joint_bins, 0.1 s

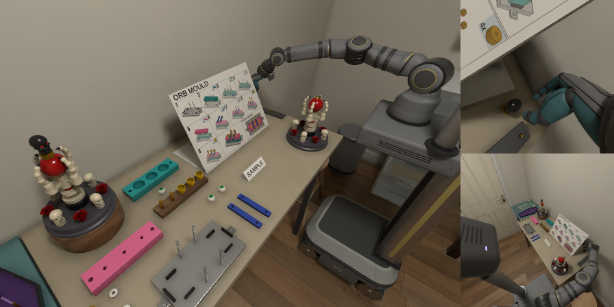R joints 12 80 63 47 -68 41 6, 691 161 890, 0 0 -100, 90 44 0, 16, tips 13 19 105, 13 59 106, 5 36 62. Torso joints 578. Base. Camera 83 1041 1400, 49 -59 -64, -77 -64 0

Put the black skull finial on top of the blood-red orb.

128 128 128 128 128 128 128 96 128 122 128 129 135 128 127 132 139 128 128 128 128
